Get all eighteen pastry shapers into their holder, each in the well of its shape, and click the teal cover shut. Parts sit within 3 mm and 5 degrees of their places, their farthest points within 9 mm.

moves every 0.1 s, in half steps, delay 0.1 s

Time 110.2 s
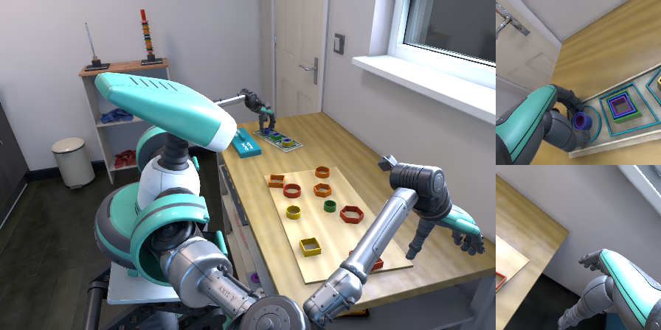C529 R590624378500600500597501525096t515488623i521606624m504606625r487607622l472604602e506606320 L512664632498600503429501429037t515480625i524428625m506428626r490460564l478461558e434615557

L501448478500502500500t500508500i500491500m500491500l501500501
L503452450500506500500
L507466422500508500500
L511482400500508500500
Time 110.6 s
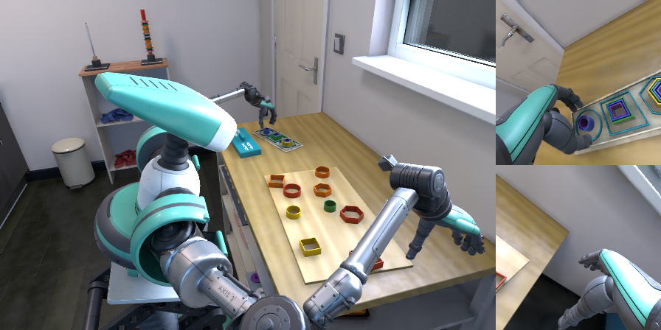C529 R590624378500600500597500525096t515488623i521606624m504606625r487607622l472604602e506606320 L513655626498600503428501430053t515487625i524419625m506419626r490460566l479461559e430613557

L511494393498508500500
L511500391498510502500
L511500389498510502500
L511502389496508500500
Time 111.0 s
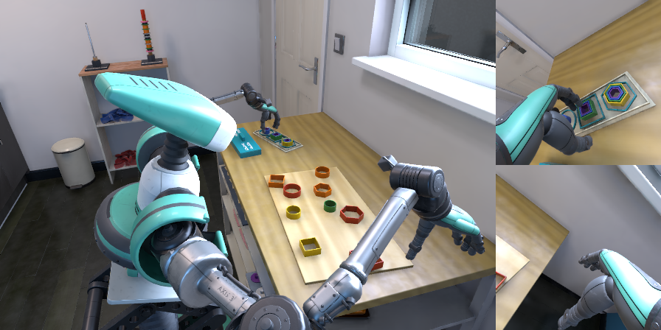C529 R590624378499600500597501525096t515488623i521606624m504606625r487607622l472604602e506606320 L515652605498600504424501435056t515488625i524418625m506417626r490460566l479461559e420615556

L511502389496508500500
L511500389498510502500
L511500389498510502500
L511500391498510500500
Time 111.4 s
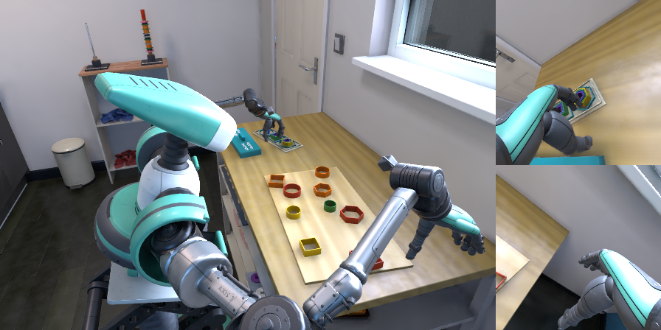C529 R590624378500600500597501525096t515488623i521606624m504606625r487607622l472604602e506606320 L518652582499600503420501440056t515488625i524418625m506417626r490460566l479461559e416615555

L511500391496510500500
L511500391498508500500
L511500391498508500500
L511502391498508502500
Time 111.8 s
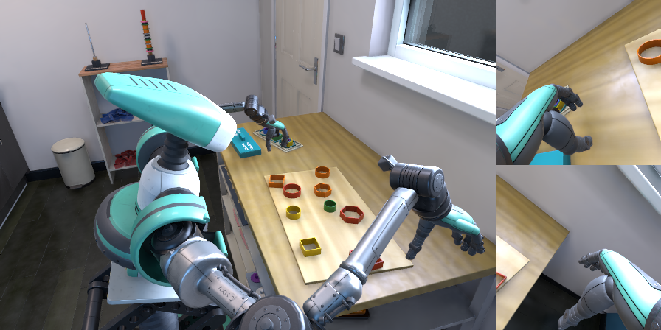C529 R590624378500600500597500525096t515488623i521606624m504606625r487607622l472604602e506606320 L521652559499600503416501445056t515488625i524418625m506417626r490460566l479461559e417615555

L511500391498510502500
L511500393498510500500
Re500500498 L511500393498508500500e552486505
L511500393498508500500e562478504
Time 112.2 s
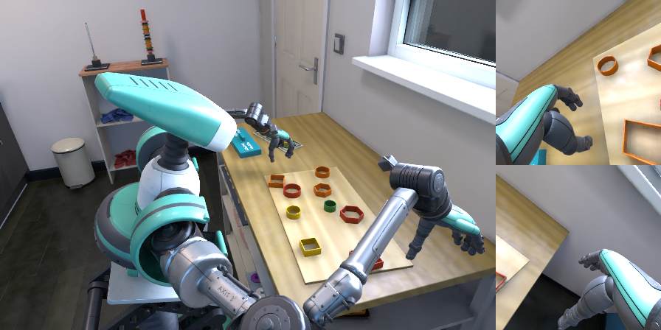C529 R590624378500600500597500525096t515488623i521606624m504606625r487607622l472604602e506606320 L524652536499600502413500451056t515488625i524418625m506417626r490460566l479461559e425614556

L511498393500510500500
L511502393498510502500
L513498393498508500500
L511498393498508500500
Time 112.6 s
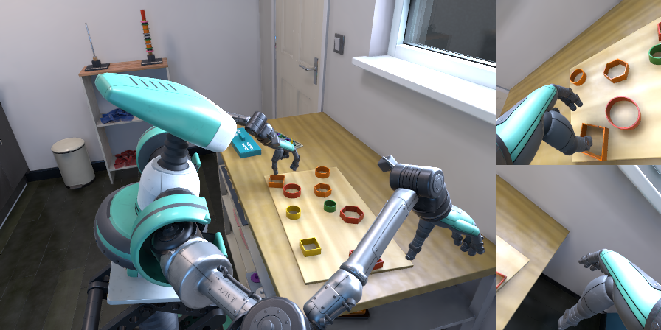C529 R590624378500600500597500525096t515488623i521606624m504606625r487607622l472604602e506607320 L527652512499600501410500457056t515488625i524418625m506417626r490460566l479461559e439610556

L511500393498510500500
L511500393498510500500e594478466
L513500393500508500500e597474458
L513498393500508500500e596476450
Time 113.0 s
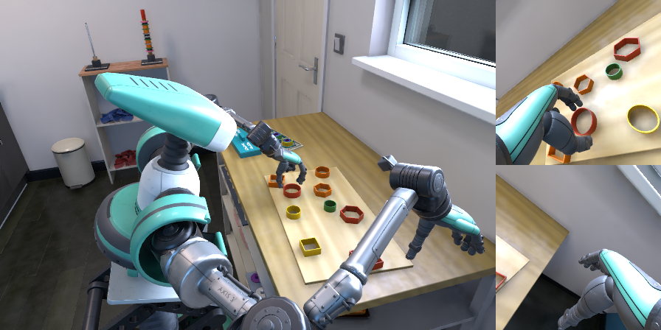C529 R590624378500600500597500525096t515488623i521606624m504606625r487607622l472604602e506607320 L529653489500600500407500462056t515488625i524418625m506417626r490460566l479461559e459607551

L511498391498510500500
L511500393498510498500
L511500393498508498500
L513500393498508500500e575488421
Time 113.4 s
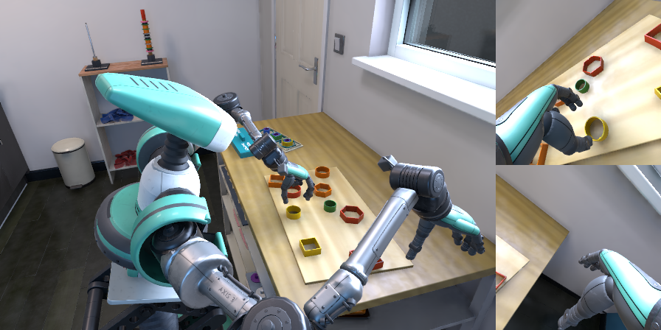C529 R590624378500600500597500525096t515488623i521606624m504606625r487607622l472604602e506607320 L532652466500600500405500469056t515488625i524418625m506417626r490460566l479461559e478603539

L513498393498510500500e568490414
L511498396500510498500e558490418
L510502402498508498500e550498417
L509506418498506500500e537500430
